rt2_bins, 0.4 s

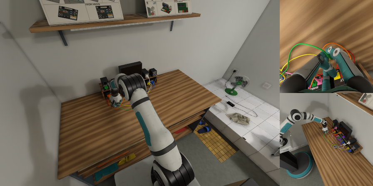R 718 77 58, 8 0 -100, 99 11 8, 27, tips 0 28 100, 9 -3 148, 12 14 148, -11 14 148, -9 -3 148. Base. Camera 19 154 835, 67 -30 -68, -41 -91 0

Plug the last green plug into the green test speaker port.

0 141 136 159 129 117 125 236 128 128 128 128 128 128 128 128 128 128 128 128 128 128 128 128 128 128
